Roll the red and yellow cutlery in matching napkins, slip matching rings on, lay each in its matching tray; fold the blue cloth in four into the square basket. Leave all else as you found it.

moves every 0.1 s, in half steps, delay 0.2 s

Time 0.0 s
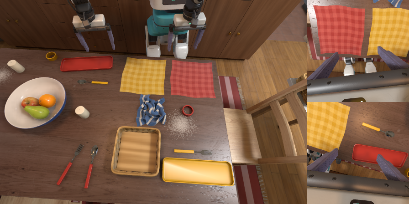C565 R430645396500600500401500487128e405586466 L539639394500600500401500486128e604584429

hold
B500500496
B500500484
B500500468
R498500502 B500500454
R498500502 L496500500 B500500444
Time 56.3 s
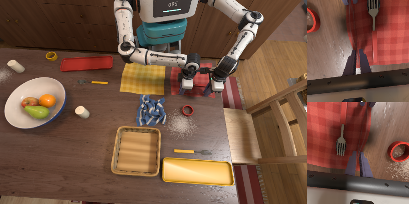C565 R545688356500600500495500400003e472627374 L581688353500600500505500600003e622616416

R500504506 L502504506
R500504506 L502504508
R500504506 L502504508
L502504506
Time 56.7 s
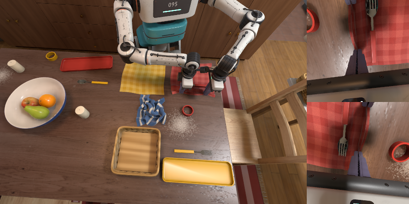C565 R545688357500600500495500400002e472627374 L581688354500600499505501600002e623615417

R498504504
R498504504 L500504504
hold
R500504502 L502504504
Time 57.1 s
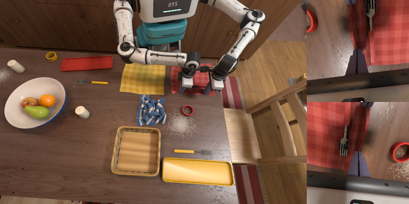C565 R545688358500600500495500400002e471627374 L581688355500600499505501600002e623615417

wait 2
R500500502 L502500502
R500496502 L502496502
R500490502 L502490504
R500484502 L500482504
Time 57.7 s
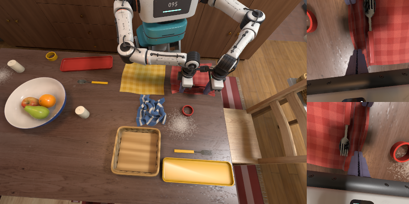C565 R545688358500600500495500400002e471627374 L582688356500600500505500600002e624615418

R500480504496500500500e496484498 L500478506496500500500
R500480506494500502500e496482498 L500480508494500500500
R500484510490500502500 L502482510490500502500
R500486512486500501500 L502484512486500501500
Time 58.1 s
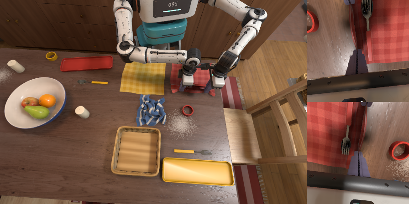C565 R545684359500600498495498400002e471625374 L582684357500600498505502600002e625614419

R500486512484500501500 L501484514484500501500
R501490514484500501500 L499486516484500501500
R501492514482500501500 L501488518484500501500
R501492516482500501500 L501490518482500501500
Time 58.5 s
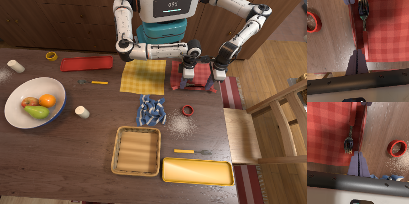C565 R545681361499599487495487401002e470623373 L582680360499599487505513599002e631612424

R501492516482500501500 L501494518482500501500
R499496516482500501500 L501498518482500501500
R499498516482500501500 L501500520482500501500
R501500516480500501500 L501500520480500499500
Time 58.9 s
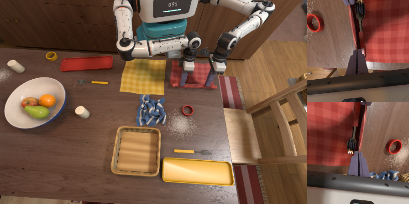C565 R545679365499596473495473404002e471621373 L582678364498596473504527596002e638612431

R501502516480500501500 L501502518480500499500
R501502516480500501500e520482503 L501504518482500501500
R501504516482500501500e524464503 L501508518482500501500
R501506516482500501500e514476501 L499510518482500501500e517510533
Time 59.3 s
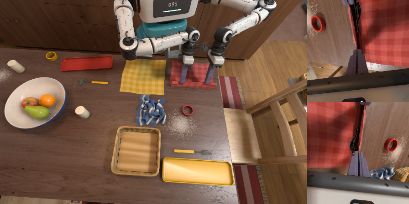C565 R545680369498591458496458409002e474620374 L582679368498591458504542591002e644614439

R499508514484500501500e524490505 L501510514482500501500e515508531
R500508512486500501500e524486505 L500508512484500501500
R500506508490500502500e520486505 L500508510490500500500
R500502504494500500500e514484505 L500504504494500500500
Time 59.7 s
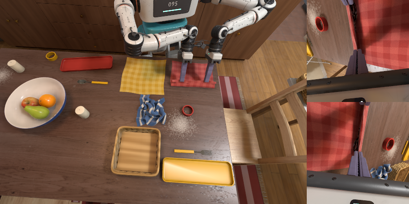C565 R545681372498584446496446416002e479615375 L582681372497584446504554584002e647616447

R500502502498500500500
hold
hold
hold
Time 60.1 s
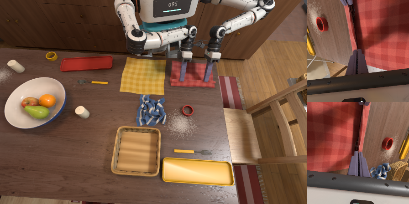C565 R545682373497582443496443418002e482612375 L582681373497582443504558582002e649618449

hold
R500500502502500500508 L500500502502500500508
R500502504 L502502504504500500500
R500504506504500500515 L502504504504500500515
R500504508506500500500 L500504506506500500500
R500502506506500498503 L500504508506500498503
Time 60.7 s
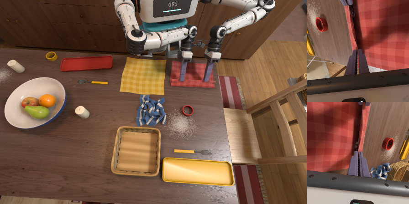C565 R545682373497583444496444418010e482613375 L582681373497583444504556583010e648617449

R500504508508500498500 L500502510508500498500
R502504510510500500500 L500502510510500500500
R502502510510500500500 L502502510510500500500
R501502514512500498500 L501502514512500498500
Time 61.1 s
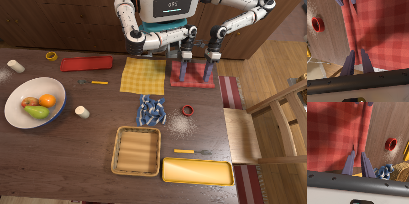C565 R545683375498585448496448415020e481613375 L582682375498585448504552585020e648617448

R501502518518500499500 L501502518518500499500
R501500520522500499500 L499502520522500499500
R501500520522500499500 L501500520522500499500
R501498524524500499503 L501498522524500499503
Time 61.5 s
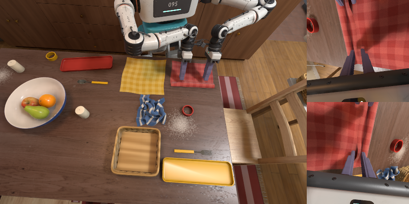C565 R546683378498590457496457410020e479615375 L583683378498590457504543590020e647615446

R501492526524500499500 L501494524524500499500
R499488526524500499505 L501488524524500499505
R501484526524500499500 L501482524524500499500
R501480526524500499500 L501480522524500499500
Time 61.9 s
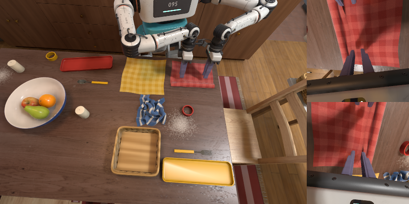C565 R546682383499597474495474403020e476616374 L583682383499597474504526596020e646613443

R501478526522500499500 L501480520524500499500
R501480524520500499503 L501480520520500499503
R501486516514500501500 L501486514514500499500
R500492508508500500500 L502492508508500498500
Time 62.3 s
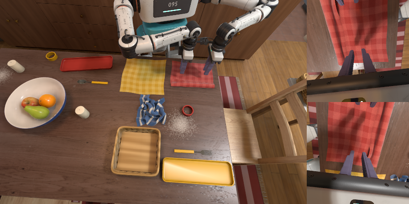C565 R546678389500600492495492400025e474617374 L583678388499600492505508600025e643610439

R500498504504500500500 L500498504504500500500
hold
hold
hold
